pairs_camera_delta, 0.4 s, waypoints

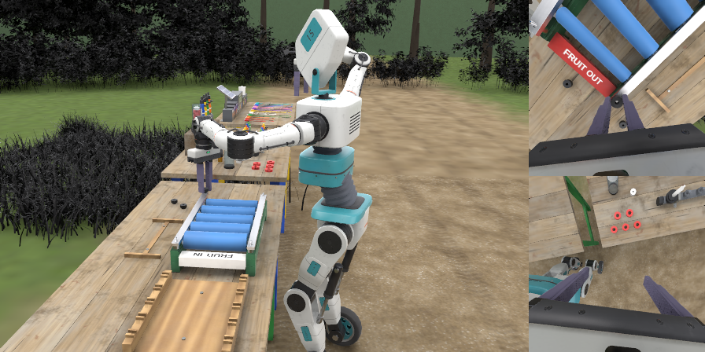R 187 -424 2384, -1 96 29, 41 -26 87, 128. L -234 49 1865, -1 96 29, -67 21 -71, 27. Base. Camera 721, 1 -96 -29

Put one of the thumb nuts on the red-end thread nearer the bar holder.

R: position x=+0 y=+0 z=+0 | L: rotation rx=+0.1 ry=+0.5 rz=+0.2 grip=+10 | base forward=+0 left=+0 turn_left=+0.0
